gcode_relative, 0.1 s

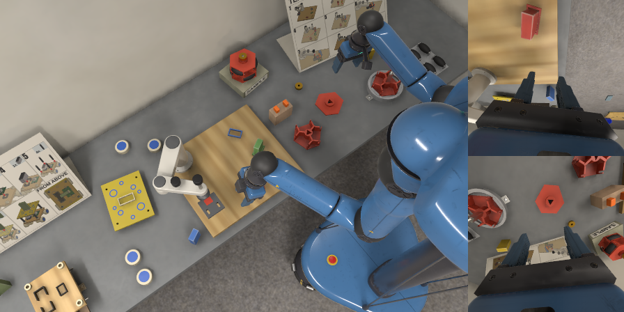R 534 -149 195, 12 7 -99, 24 97 9, 70. L 373 405 140, 11 28 -95, -96 29 -3, 44. Base. Camera 4 615 1400, 36 -19 -91, -57 -82 -5

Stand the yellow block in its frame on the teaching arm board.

T1 G91 G1 X5.0 Y-19.2 Z-9.6 A-0.1 B0.7 C-1.2 S70.0
T2 G91 G1 X-15.6 Y4.0 Z1.9 A-3.4 B0.8 C1.1 S44.0
